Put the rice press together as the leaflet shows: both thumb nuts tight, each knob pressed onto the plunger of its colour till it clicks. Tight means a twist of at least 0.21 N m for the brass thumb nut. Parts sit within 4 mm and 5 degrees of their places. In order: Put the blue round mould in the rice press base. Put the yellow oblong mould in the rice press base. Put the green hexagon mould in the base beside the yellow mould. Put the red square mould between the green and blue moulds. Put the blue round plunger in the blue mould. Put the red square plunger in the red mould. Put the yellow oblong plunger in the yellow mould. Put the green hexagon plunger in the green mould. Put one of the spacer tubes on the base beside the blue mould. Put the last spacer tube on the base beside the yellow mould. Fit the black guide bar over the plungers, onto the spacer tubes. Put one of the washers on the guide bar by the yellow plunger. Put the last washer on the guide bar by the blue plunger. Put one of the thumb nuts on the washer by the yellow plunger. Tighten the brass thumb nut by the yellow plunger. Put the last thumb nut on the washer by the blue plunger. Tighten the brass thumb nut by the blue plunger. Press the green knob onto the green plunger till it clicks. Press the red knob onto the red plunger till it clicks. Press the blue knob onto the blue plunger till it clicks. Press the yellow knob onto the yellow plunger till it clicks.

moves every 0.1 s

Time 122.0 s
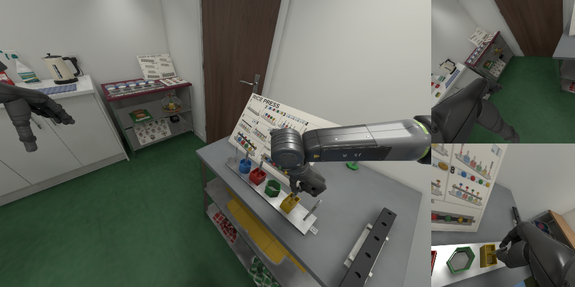C539 R567603315501600498600499504000t515538624i516558625m507545565r490541558l478541552e607529284 L396551320500600500510500401096t515512623i521394624m504394625r487393622l472396602e366552244 E494533

R500501499
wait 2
Rt501505499i501495499r500501499
Rt500502500i500498500r500501500
Rt500499500i500501500r500499500
R501500499t500498500r500499500
Rt500498500i500502500
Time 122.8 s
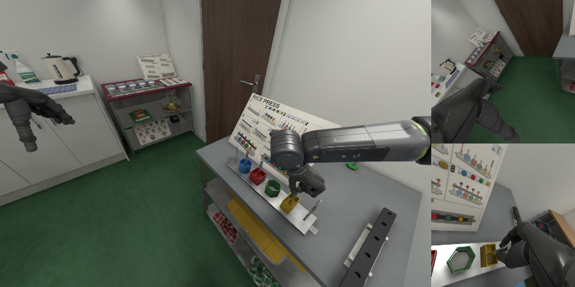C539 R567604315501600499600499504001t515536625i516560625m507545565r490541558l478541552e607530285 L396551320500600500510500401096t515512623i521394624m504394625r487393622l472396602e366552244 E494533

Rt500497500i499502500
Rt500493500i499506500m500500501r500500502l500500501
Rt500493500i499504500m500500502r500498503l501498503
Rm500497505r500499505l501497503
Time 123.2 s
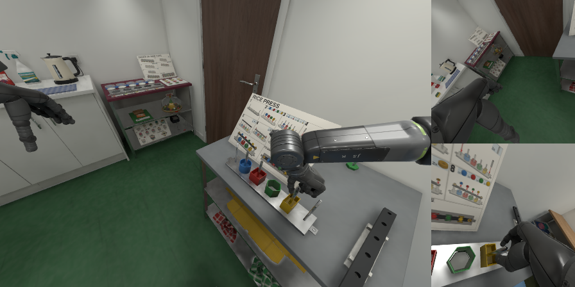C539 R567604315501600499600500504010t515530625i515565625m507544566r491540560l479540554e607530285 L396551320500600500510500401096t515512623i521394624m504394625r487393622l472396602e366552244 E494533

Rm500498505l501498503
Rm500500503r500501503l500500502
Rm500500502r499501503l500500502
Rm500500502r500500502l500500502
Rr500500502l500500502
Rm499500502
